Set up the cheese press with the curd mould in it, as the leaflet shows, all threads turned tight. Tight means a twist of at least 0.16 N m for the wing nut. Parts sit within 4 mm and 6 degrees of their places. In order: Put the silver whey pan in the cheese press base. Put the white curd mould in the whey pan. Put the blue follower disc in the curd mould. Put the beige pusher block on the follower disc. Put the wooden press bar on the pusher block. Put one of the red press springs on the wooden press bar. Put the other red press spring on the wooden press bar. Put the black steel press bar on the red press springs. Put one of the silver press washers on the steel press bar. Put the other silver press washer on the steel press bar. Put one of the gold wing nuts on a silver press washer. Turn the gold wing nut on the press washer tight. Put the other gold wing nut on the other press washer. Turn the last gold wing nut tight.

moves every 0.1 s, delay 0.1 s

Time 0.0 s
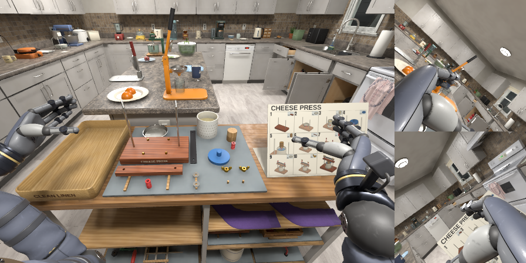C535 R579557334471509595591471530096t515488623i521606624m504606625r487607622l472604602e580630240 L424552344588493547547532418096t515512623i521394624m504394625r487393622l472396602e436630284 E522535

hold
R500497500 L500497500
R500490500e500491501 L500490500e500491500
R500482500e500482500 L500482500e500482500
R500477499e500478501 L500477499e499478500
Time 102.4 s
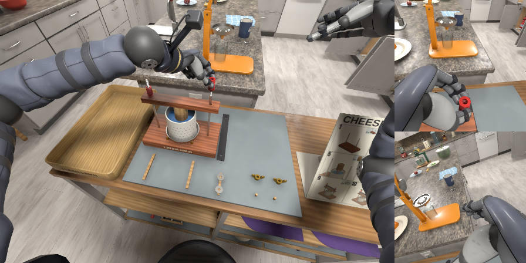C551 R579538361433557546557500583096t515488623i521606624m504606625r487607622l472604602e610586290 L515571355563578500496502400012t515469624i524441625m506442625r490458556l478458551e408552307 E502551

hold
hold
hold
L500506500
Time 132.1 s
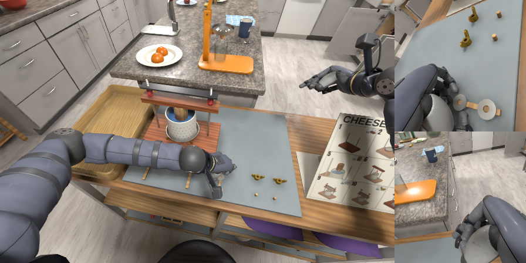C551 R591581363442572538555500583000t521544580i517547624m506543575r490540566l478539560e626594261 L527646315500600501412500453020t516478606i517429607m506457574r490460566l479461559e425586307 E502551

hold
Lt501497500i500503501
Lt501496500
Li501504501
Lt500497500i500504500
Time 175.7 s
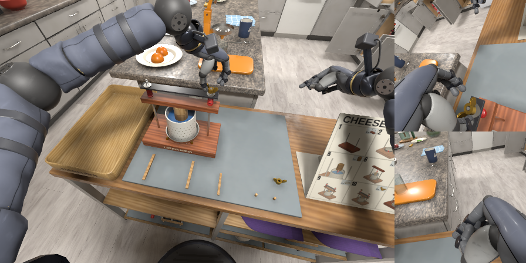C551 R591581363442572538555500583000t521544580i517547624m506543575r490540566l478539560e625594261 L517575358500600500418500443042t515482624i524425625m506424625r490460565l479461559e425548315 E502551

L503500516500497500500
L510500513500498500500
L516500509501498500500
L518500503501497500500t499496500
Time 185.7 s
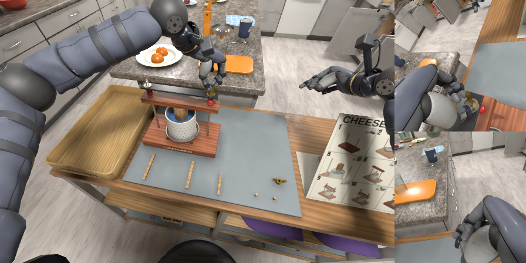C551 R591581363442572538555500583000t521544580i517547624m506543575r490540566l478539560e625594261 L516576356500600500416500446010t523463622i523438625m506438625r490458559l479459554e423548314 E502551

L500502499499518500500r500501503l500501503
L500502499500518500500r500501502e504503502
L500502499500517500500r500501502
L500502498500512500500l501500501
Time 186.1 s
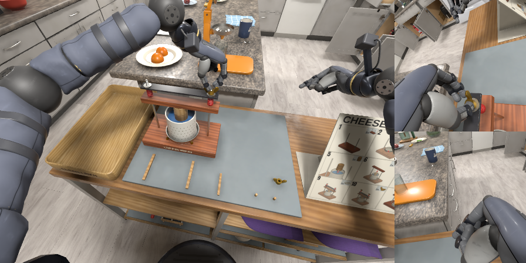C551 R591581363442572538555500583000t521544580i517547624m506543575r490540566l478539560e625594261 L516576357500600500405500468011t525463623i522437625m506437625r490460563l478461557e425550315 E502551

L500502498500506500500r500500501
Lr500500501
Ll500500501
Lt489507502
L499503497499495500500
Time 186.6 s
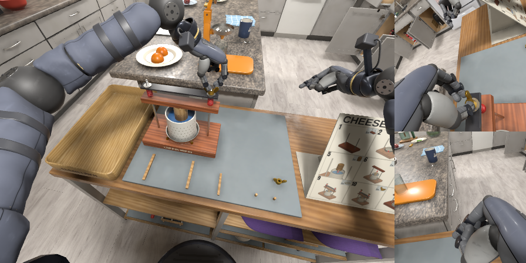C551 R591581363442572538555500583000t521544580i517547624m506543575r490540566l478539560e626594261 L516576357500600500403500475012t526463623i522437625m506437625r490460564l479461558e426550315 E502551

L499505497499487500500
L498505497500483500500
L498504497500481500500
L498502498499481501500
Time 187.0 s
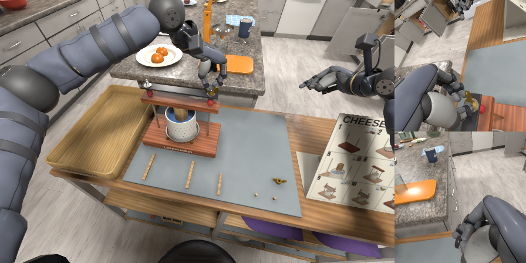C551 R591581363442572538555500583000t521544580i517547624m506543575r490540566l478539560e625594261 L516576356501600500410501455011t522463623i522437625m506437625r490460564l479461558e424550315 E502551

L498498499499482501500t494506501i501501500m500501499
L499493499500485500500
L500487499501489500500m500501500
L500489499500494500500e502489500
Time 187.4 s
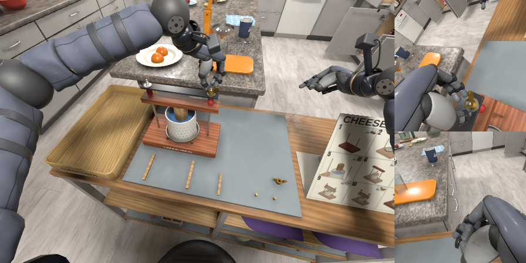C551 R591581363442572538555500583000t521544580i517547624m506543575r490540566l478539560e626594261 L515574356500600500424500435017t516469624i524437625m506438625r490460564l479461558e424546314 E502551

L500496499500498500500t499502500i500498500m500498500r500500502l500500501e499493499
Lm500498500
hold
L500499500t500503500i500497500m500496500
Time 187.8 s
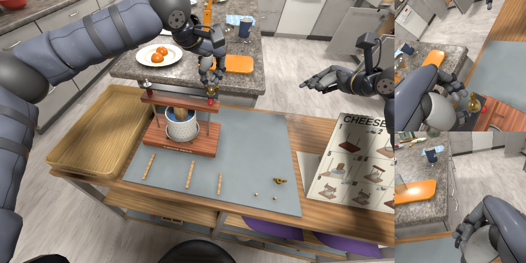C551 R591581363442572538555500583000t521544580i517547624m506543575r490540566l478539560e626594261 L515572356500600500427500432019t515470624i524436625m506436625r490460566l478461559e424543314 E502551

L501493500t500508500i500492500m500492500
L502485499
L512489492500499500500
L525499484
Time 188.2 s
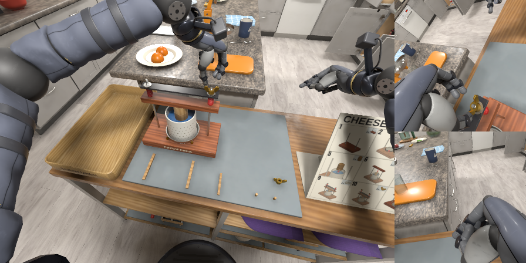C551 R591581363442572538555500583000t521544580i517547624m506543575r490540566l478539560e626594261 L516568355500600500427500432034t515477624i524429625m506429625r490460566l478461559e424542314 E502551

L534512479500499500500
L537521477500498500500
L536527476
L534529476500499500500
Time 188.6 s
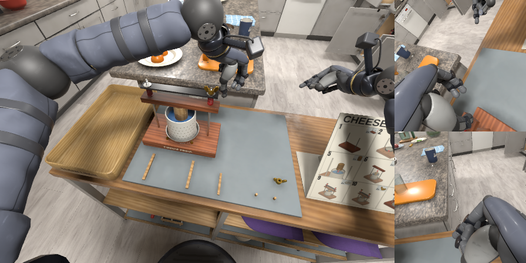C551 R591581363442572538555500583000t521544580i517547624m506543575r490540566l478539560e626594261 L531574346500600500428500430035t515478624i524428625m506428625r490460566l478461559e434542317 E502551

L533531477500498500500e528509504
L532532478e528511503
L531533478500499499500e527515502
L529535478500498499500e528516500
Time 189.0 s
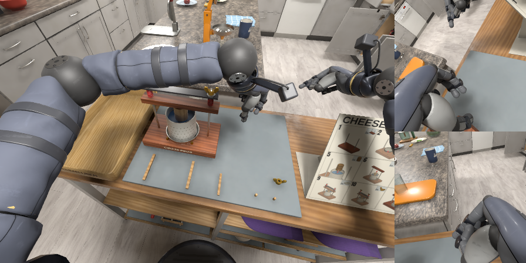C551 R591582363442572538555500583000t521544580i517547624m506543575r490540566l478539560e626595261 L546589336500600500430499429036t515478624i524428625m506428625r490460566l478461559e446548319 E502551

L528536478500498500500
L528536479500498500500
L527536479500498500500
L526537478501498500500
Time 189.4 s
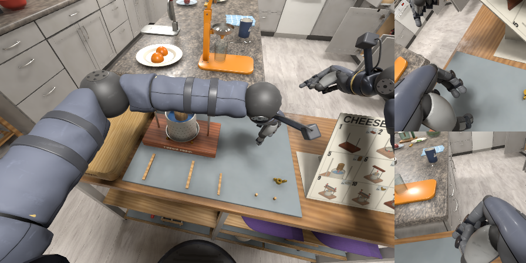C551 R591581363442572538555500583000t521544580i517547624m506543575r490540566l478539560e626594261 L558604327500600499432499427036t515478624i524428625m506428625r490460566l478461559e459554318 E502551

L525537478501498500500e528531490
L526537478500498499500e528540486
L525534478500498499500e527543482
L523530479500498500500e525541479
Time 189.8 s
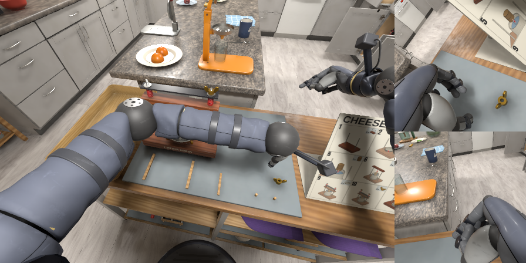C551 R591581363442572538555500583000t521544580i517547624m506543575r490540566l478539560e626594261 L570620317500600500434500424036t515478624i524428625m506428625r490460566l478461559e472568314 E502551

L520523483e521528482
L515516487e516516487
L508509492e509507493
L503503497500499500500
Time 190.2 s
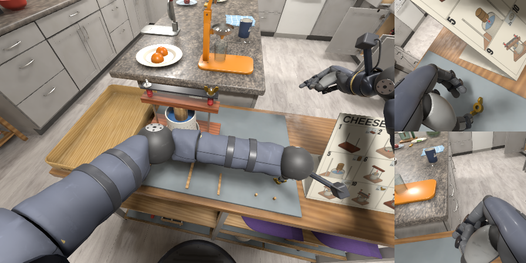C551 R591581363442572538555500583000t521544580i517547624m506543575r490540566l478539560e625594261 L578630310500600500435499424036t515479624i524428625m506428625r490460566l478461559e481581306 E502551

hold
hold
L499508500t500498500i500501500m500502500e498510496
L499517500m500501500e497520492
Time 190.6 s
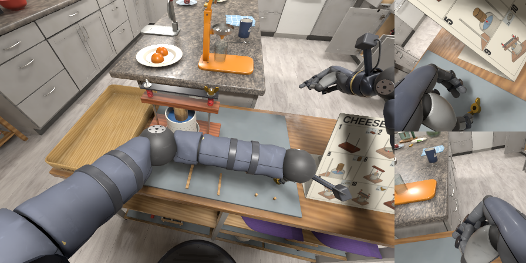C551 R591581363442572538555500583000t521544580i517547624m506543575r490540566l478539560e626594261 L578630310500600500436500423035t515478624i524428625m506428625r490460566l478461559e482581305 E502551

L500521500t501492499i500503500m500503499r500500498l501500499e498520491
L500521501t500499500i500499500m500501500r500500499l501500500e498518491
L500517500501500499500t500494499i500503499m500503499r500500499l500500499e498516491
L500512500t499502501i500501500m500500501r500500501l500500501e498513492
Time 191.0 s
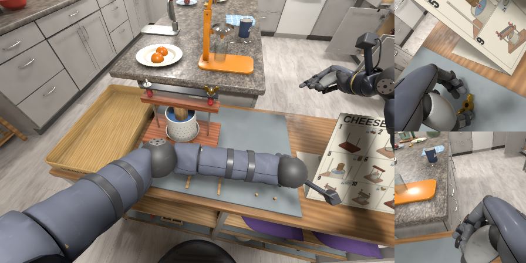C551 R591581363442572538555500583000t521544580i517547624m506543575r490540566l478539560e626594261 L578639310500600500436499423029t515474624i524429625m506430625r490460565l479461559e482589302 E502551

L500506500t500497500i500502500m500501500r500500501l500500501
L499502500t501492498i500504500m500504499r500500498l500500498
Lt500502500i500500501m500500501r500500501l501500500
Lm500499501r500500501l500500501
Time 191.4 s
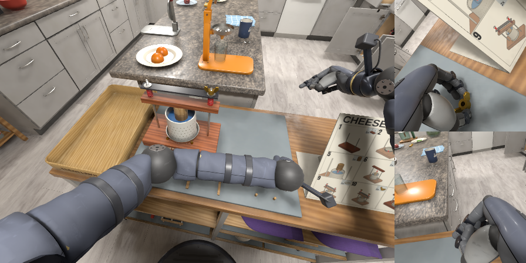C551 R591581363442572538555500583000t521544580i517547624m506543575r490540566l478539560e626594261 L578642310501600500436501423021t516469623i524433625m506433624r490460565l478461558e481593300 E502551

Lt499504502i500500501m500500501
Lt500498501i500506500m500505500
hold
Lt500494500i500507500m500505500
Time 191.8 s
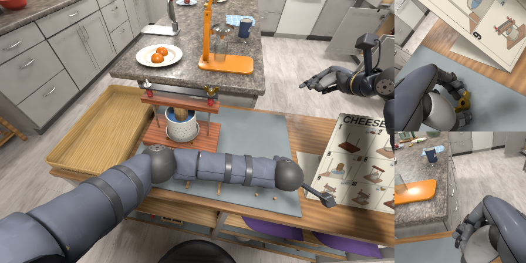C551 R591581363442572538555500583000t521544580i517547624m506543575r490540566l478539560e626594261 L578642310501600500436501423023t515472625i524435626m506435626r490460566l478461560e481593300 E502551

Lt500495500i500506500m500505500
Lt500495500i500506500m500505500
Lt500495500i500503500m500506500
Lt500495498i499504498m500502498r500500499l501500499
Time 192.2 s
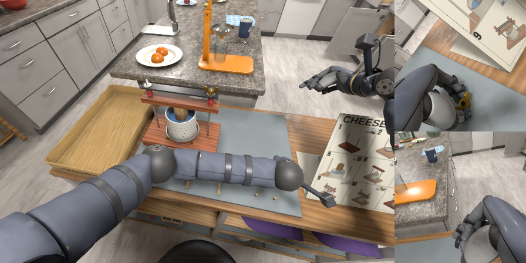C551 R591581363442572538555500583000t521544580i517547624m506543575r490540566l478539560e626594261 L578642310501600500436501423013t515468625i524441626m506440626r490460566l478461560e481593300 E502551

Lt501488496i499506497m500503497r500500497l501500497
Lt502486495i499507497m500504497
Lt502488496i499506498m500503498r500500497l501500497
Li498507498m499505499r500500497l501500497
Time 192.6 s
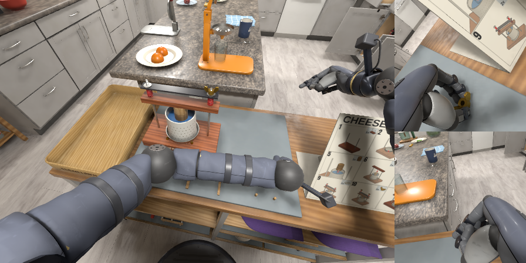C551 R591581363442572538555500583000t521544580i517547624m506543575r490540566l478539560e626594261 L578642310500600500436500423010t515466624i524441625m507441624r490460564l479461557e481593300 E502551

Lr500500497
Lr500500497l500500498
Li499508497r500500497l500500498
hold
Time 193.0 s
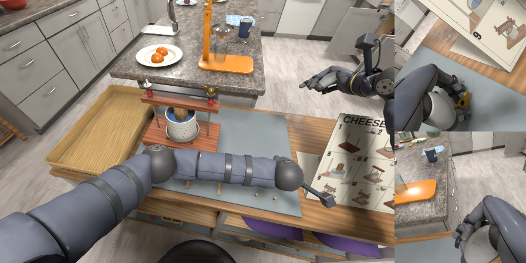C551 R591581363442572538555500583000t521544580i517547624m506543575r490540566l478539560e626594261 L578642310500600500436501423010t515466624i524441626m506441625r490460560l479461554e481593300 E502551

L499494500r500499497l500499498
L498484500
L490475503500499500500
L479470506
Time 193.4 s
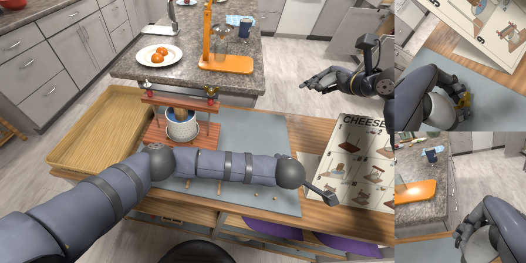C551 R591581363442572538555500583000t521544580i517547624m506543575r490540566l478539560e625594261 L577637310501600500436501423010t515466624i524441625m506442625r490459557l479460552e481592300 E502551

L469468508500499500500r499499499l500499499
L463467511500498500500t503487496i498509497m500505497e469479522
L460468512t503485495e465469525
L459469513499499501500t503484495i498510497m500506497r500498499e464464523
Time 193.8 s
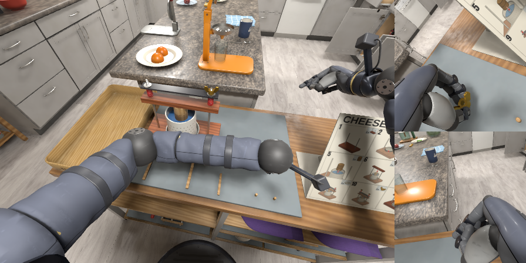C551 R591581363442572538555500583000t521544580i517547624m506543575r490540566l478539560e626594261 L564623314501600501438501421010t515466624i524441625m506442625r490459557l478459551e470586308 E502551

L459471514499498501500m500505498e462470517
L459471515e461478511
L459472515500498500500
L458473515500498500500
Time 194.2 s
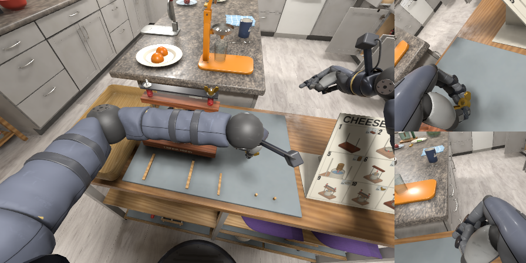C551 R591581363442572538555500583000t521544580i517547624m506543575r490540566l478539560e626594261 L545610320501600500440501420009t515466624i525441626m506442625r490457556l478459551e453574315 E502551

L458473516499498501500
L458473517499498501500e464493497
L459474518500497500500e463492495
L459475519500497500500
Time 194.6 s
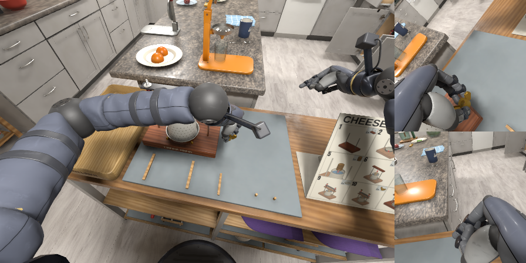C551 R591581363442572538555500583000t521544580i517547624m506543575r490540566l478539560e626594261 L527598328501600500443500418009t515466624i525441626m506442625r490457556l478459551e436569315 E502551

L458475520500498500500
L458476520500498501500i497511496
L459476521500497501500
L459477522500497500500
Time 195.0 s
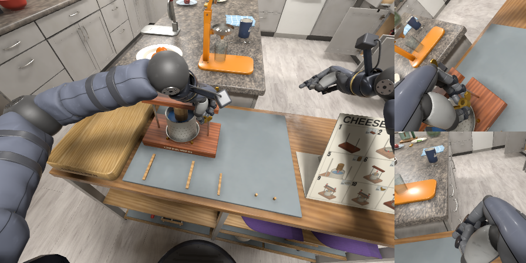C551 R591581363442572538555500583000t521544580i517547624m506543575r490540566l478539560e626594261 L509587336500600500446500416009t515466624i524441626m506442625r490457556l478459551e419564312 E502551

L459478523500497500500
L459479524500497500500
L460480525500497500500
L460480526500496500500
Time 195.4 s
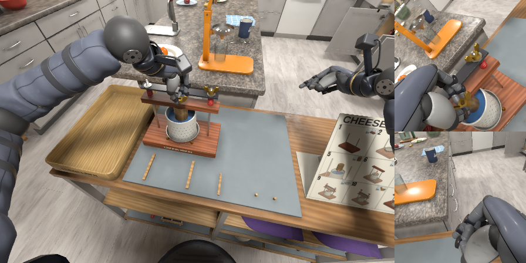C551 R591581363442572538555500583000t521544580i517547624m506543575r490540566l478539560e626594261 L490578347501600500450501413009t515466624i524441626m506442625r490457556l478459551e406560306 E502551

L460482528500496501500e481489488
L461484530500497501500
L464488531500497500500
L468492530501497500500
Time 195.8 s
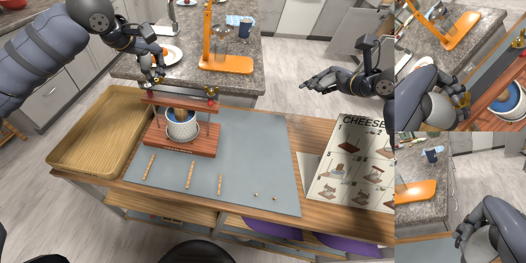C551 R591581363442572538555500583000t521544580i517547624m506543575r490540566l478539560e626594261 L473570360500600500455500411009t515466624i524441626m506442625r490457556l478459551e399556301 E502551

L476500524501497500500
L485507517
L493507509500499500500
hold
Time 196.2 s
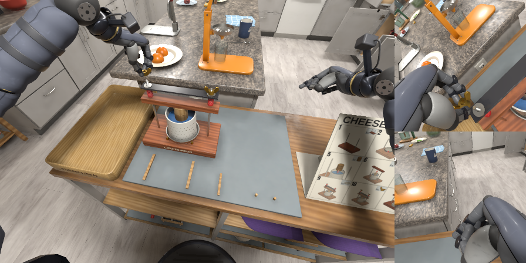C551 R591581363442572538555500583000t521544580i517547624m506543575r490540566l478539560e626595261 L464571369501600500457501409009t515466624i524441626m506442625r490457556l478459551e397556299 E502551

hold
hold
hold
L501501497501500499500
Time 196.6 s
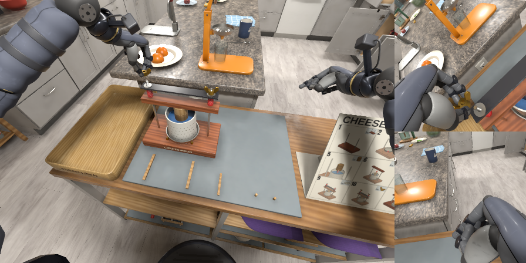C551 R591581363442572538555500583000t521544580i517547624m506543575r490540566l478539560e626595261 L464571369501600500458501409009t515466624i524441626m506442625r490457556l478459551e397556300 E502551

L502502494501500497500
L502502492500500496500
L502502492500500497500
L501503496
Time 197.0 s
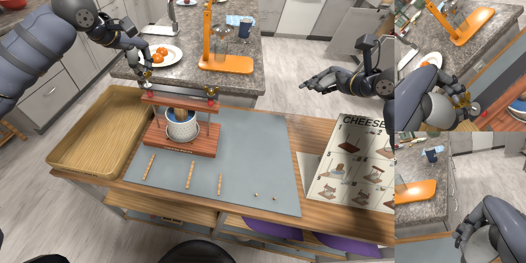C551 R591581363442572538555500583000t521544580i517547624m506543575r490540566l478539560e626595261 L465572367505600501458503409009t515466624i524441626m506442625r490457556l478459551e395558298 E502551

L501505499
L501505500
L500504500
L500504500
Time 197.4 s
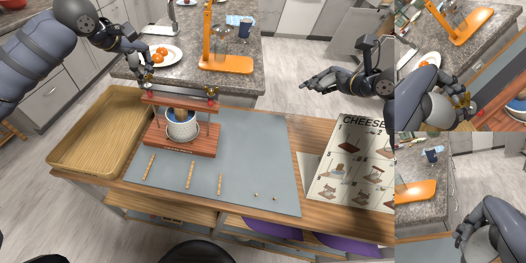C551 R591581363442572538555500583000t521544580i517547624m506543575r490540566l478539560e626595261 L465574366505600501458503409009t515466624i524441626m506442625r490457556l478459551e395559297 E502551

L500504500
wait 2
L500500499
Lt502485495i498512495m500505498
hold
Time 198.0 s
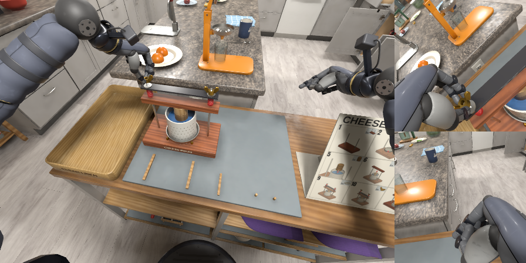C551 R591581363442572538555500583000t521544580i517547624m506543575r490540566l478539560e626594261 L465576366505600501458503409009t515466624i524441626m506442625r490457556l478459551e394560297 E502551

L500502500
L500505500500500499500
L499506500
L499505500
